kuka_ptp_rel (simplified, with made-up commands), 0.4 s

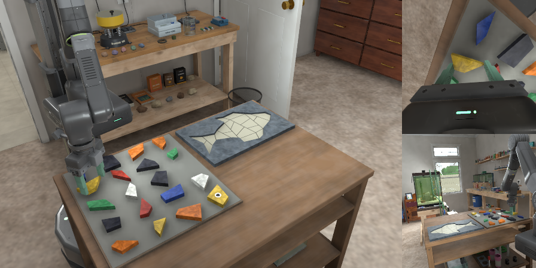R joints 16 45 94 0 42 -45, 491 -192 38, 0 0 -100, -49 87 1, 72. Torso joints 483. Base. Camera 1300 -426 719, -65 52 -56, 64 77 -3

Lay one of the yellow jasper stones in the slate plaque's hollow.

PTP_REL {A1 -4.37, A2 -2.85, A3 1.55, A4 -0.34, A5 1.32, A6 -0.16}
GRIP(62.5)
